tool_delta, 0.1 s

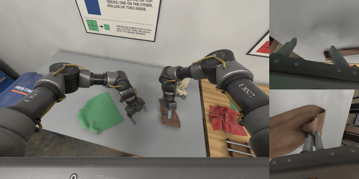R 221 697 288, 8 82 -57, 11 -57 -81, 8. L 37 683 277, 38 86 -33, 67 -1 74, 100. Base. Head 0 54. Camera 1561, 0 81 58, 100 0 0

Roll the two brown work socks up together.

R501513499508501499497 L499500500500500500500
